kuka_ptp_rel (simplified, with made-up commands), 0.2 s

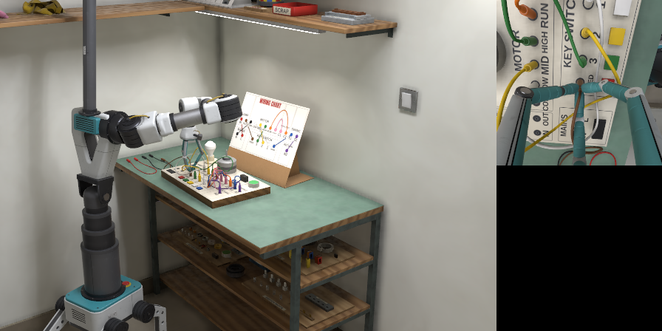R joints 121 55 -117 121 -81 78 107, 414 -182 890, 0 0 -100, -71 71 0, 1, tips 0 -6 199, 7 5 198, -5 3 198. Torso joints 274. Base. Camera -1763 -2046 1935, 77 54 -34, 58 -82 0

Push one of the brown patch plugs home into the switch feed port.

PTP_REL {A1 0.73, A2 0.19, A3 0.54, A4 0.13, A5 0.81, A6 0.84, A7 -0.10}
GRIP(0.0)
SET_thumb({thumb_x 0.0, thumb_y -5.2, thumb_z 1.0})
SET_index({index_x 4.6, index_y 2.9, index_z 1.2})
SET_middle({middle_x -4.9, middle_y 2.4, middle_z 1.9})
